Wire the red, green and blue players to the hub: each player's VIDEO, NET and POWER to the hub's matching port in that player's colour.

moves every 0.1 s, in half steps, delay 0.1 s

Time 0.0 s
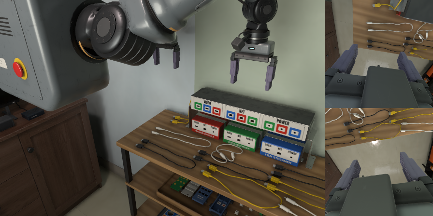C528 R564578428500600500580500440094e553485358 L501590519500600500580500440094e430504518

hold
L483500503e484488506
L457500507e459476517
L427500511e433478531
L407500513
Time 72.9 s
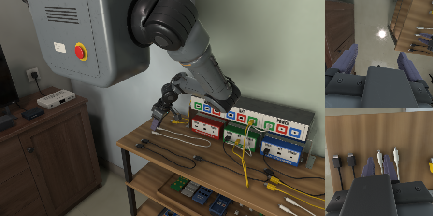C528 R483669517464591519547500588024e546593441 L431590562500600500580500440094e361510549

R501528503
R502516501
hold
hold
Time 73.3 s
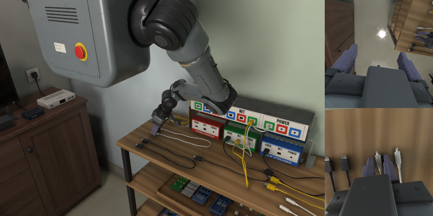C528 R483675517464591519548500588024e544594441 L431590562500600500580500440094e361510549

hold
R500500500500500500476
hold
hold
hold
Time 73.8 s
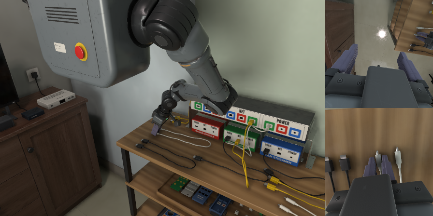C528 R483675517464591519548500588012e544594440 L431590562500600500580500440094e361510549

hold
hold
R500496500
R500474500
R503450499500502500500
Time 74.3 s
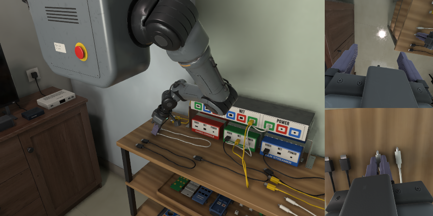C528 R483675517464591519547500588010e544594440 L431590562500600500580500440094e361510549

R512438497500510500500
R524440491500520500500
R535464485499528502500
R541490483497534501500
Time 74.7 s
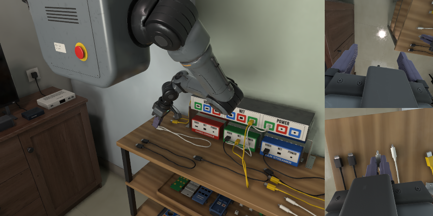C528 R486663516466591522554499584010e549592437 L431590562500600500580500440094e361510549

R542500484498536499500
R544500485500536500500
R545502483500536500500
R546502481500536500500e519500454
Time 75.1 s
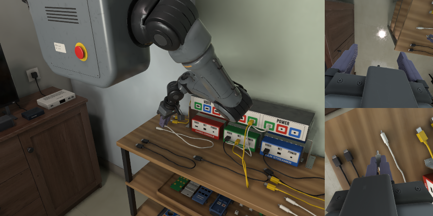C528 R495661513473592530574501567010e553594427 L431590562500600500580500440094e361510549

R543500482501536498500
R543500482501536498500
R543500482500536500500
R545500483500536500500
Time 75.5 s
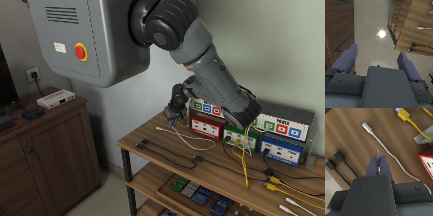C528 R505662509482592536590500544010e556594417 L431590562500600500580500440094e361510549

R546502481500534500500
R546500481500534500500
R544500480500536500500
R545500483501536498500
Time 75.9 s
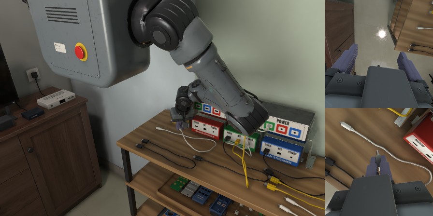C528 R515662504492592539598500518010e558594409 L431590562500600500580500440094e361510549

R546502481501536498500
R544500480500536500500
R545500479500536500500
R544500480500536500500e504496477
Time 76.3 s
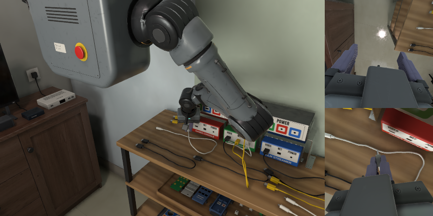C528 R525662500504592540600500491010e558594401 L431590562500600500580500440094e361510549

R546500481500536500500e505496480
R547500479498536499500
R545500479498534499500
R544502480501534498500
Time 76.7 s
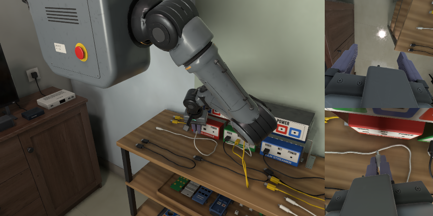C528 R535662496514592537593500464010e558593396 L431590562500600500580500440094e361510549

R545508487501534498500
R546518496500528500500
R535524509500516500500
R525524518500508500500
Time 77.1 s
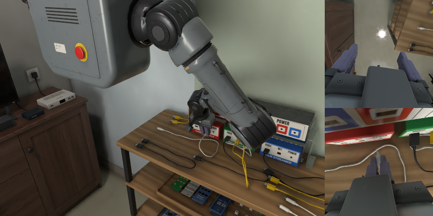C528 R545664493523592533582500442010e557594394 L431590562500600500580500440094e361510549

R511516514
hold
hold
hold
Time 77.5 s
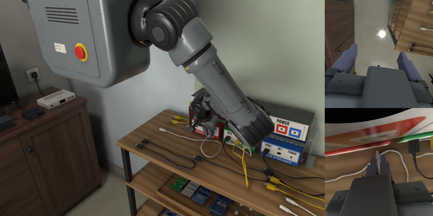C528 R548667496524592532580500439010e557594396 L431590562500600500580500440094e361510549

hold
R500500500
hold
hold
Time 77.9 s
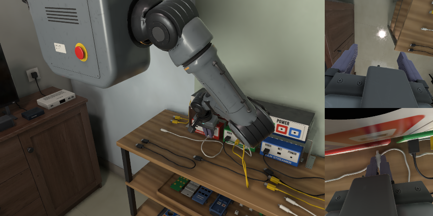C528 R548667496524592532580500439010e557594396 L431590562500600500580500440094e361510549

hold
hold
hold
hold
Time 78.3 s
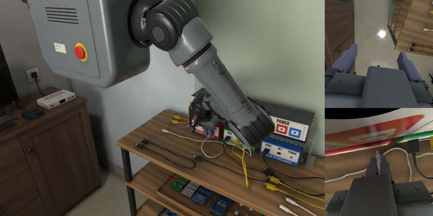C528 R548667495524592532580500439010e557594396 L431590562500600500580500440094e361510549

hold
R506500507
R509500513501498498500
R511498514503498499500
R512498512503500499500
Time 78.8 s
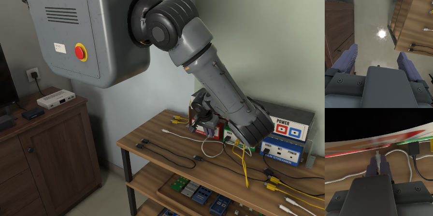C528 R549667497525591532580500440010e557594397 L431590562500600500580500440094e361510549

R512496512503500497500
R512494517
R515492520503500497500
R518490523506502496500e512490512
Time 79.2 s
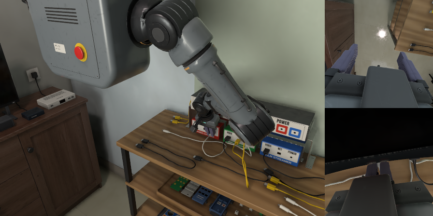C528 R550667498525591533580500441010e558594398 L431590561500600500580500440094e361510549

R519488526
R521488527508500497500
R523488528
R521488527
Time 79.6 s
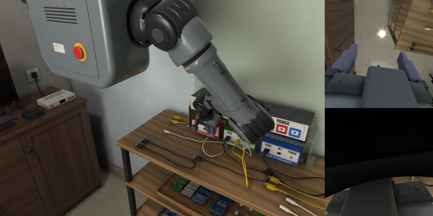C528 R551667499525591533580500440010e558593399 L430591561500600500580500440094e361510549

R515490520503502497500
R509494513503502499500
R505498504502500501500
R500500500500500500500
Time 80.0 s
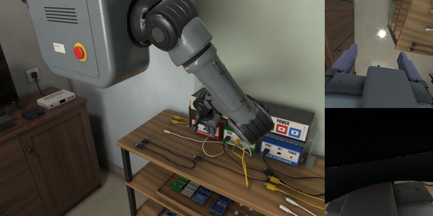C528 R551667499525591533580500440010e558594399 L431590561500600500580500440094e361510549

R499500497
hold
hold
R499500497499500502511
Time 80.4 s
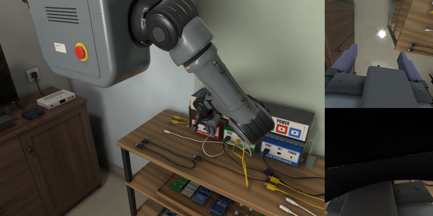C528 R551667499525591533580500440010e558594399 L431590562500600500580500440094e361510549

hold
hold
hold
hold
hold
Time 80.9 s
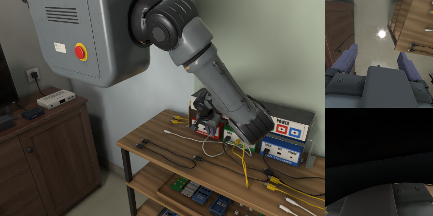C528 R551667499524591533580500440010e557594399 L431590562500600500580500440094e361510549

hold
R500500500
R498496499
R492478490
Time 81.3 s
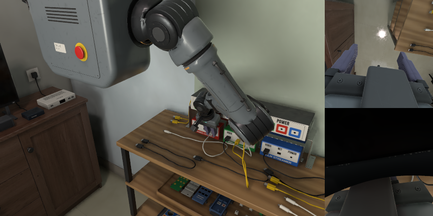C528 R551667499524591532580500440021e557594398 L431590562500600500580500440094e361510549

R480460480501496498511
R462458476501486498500
R447466481500476500500
R441482491500468500500
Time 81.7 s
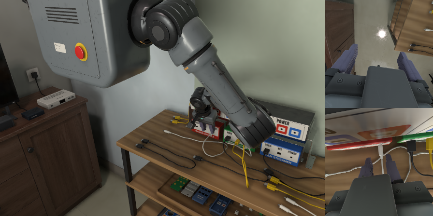C528 R545660495522591535584500446032e557594394 L431590562500600500580500440094e361510549

R442496498500464500500e514490502
R444502499500464500500e515490507
R442504498500462500500
R440504497500462500500
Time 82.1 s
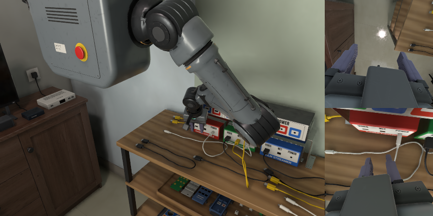C528 R532658494513591539595500470032e559592394 L431590562500600500580500440094e361510549

R442502498499464502500
R442502498499464502500
R442502498500464500500
R440504497500464500500
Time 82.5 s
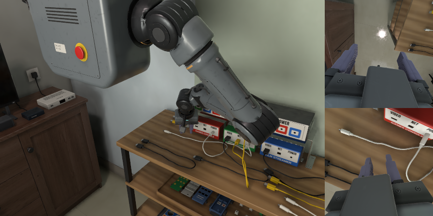C528 R519659493501591541600500498032e559592396 L431590562500600500580500440094e361510549

R442504498500462500500
R443502496500462500500
R443502494500464500500
R443502496499464502500
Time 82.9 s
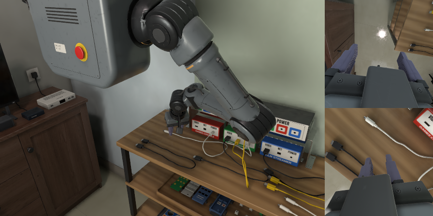C528 R506660492490591540597499526032e559593399 L431590562500600500580500440094e361510549

R443504496499464502500e495504531
R443504496500464500500e494504532
R443502494500464500500
R442502493500464500500
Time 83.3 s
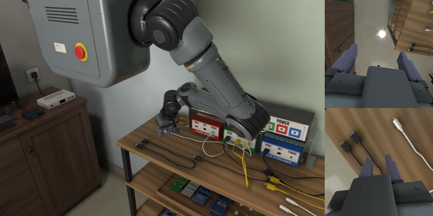C528 R493660491479591535586500552032e557594405 L431590562500600500580500440094e361510549

R443502494500464500500
R443502496500464500500
R442502493500462500500
R443504494500464500500
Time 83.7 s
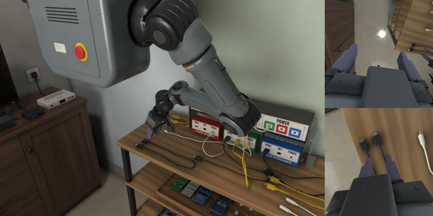C528 R480661490470591528568499573032e554596413 L431590562500600500580500440094e361510549

R446504493499466502500
R456502495498472499500
R470500498498480499500
R486500498500490500500
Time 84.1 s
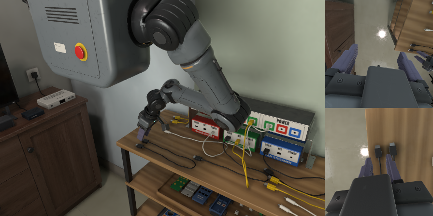C528 R470662489465591520549500587032e549598421 L431590562500600500580500440094e361510549

R496500498500496500500
hold
hold
R495522506500506500500
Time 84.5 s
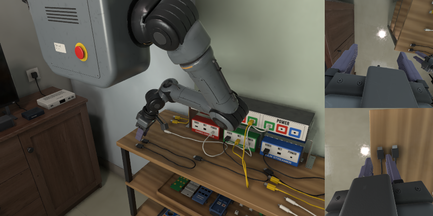C528 R469662489464591519546500589032e548598423 L431590562500600500580500440094e361510549

R491544509500510500500
R489550506501510503500
R493544506501508503500
R498538504500504500500
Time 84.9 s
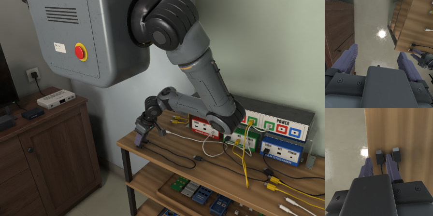C528 R467670490464591521552500586032e546600421 L431590562500600500580500440094e361510549

R499528502
R500514500
hold
hold
